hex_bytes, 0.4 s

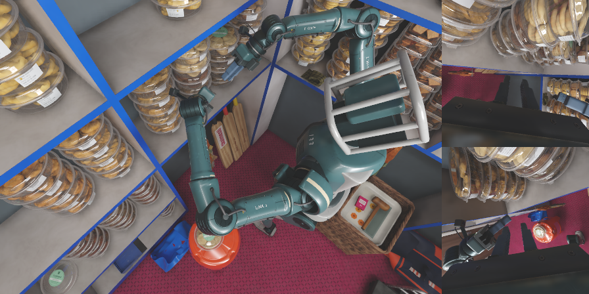R 26 576 580, -65 73 -22, 52 64 56, 24. L -59 639 528, 9 68 73, 64 -60 48, 24. Camera 1876, 0 89 46, 100 0 0

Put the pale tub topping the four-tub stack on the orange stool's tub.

7EA7CF82882D814807C8180F7D982E7D68217FCC93
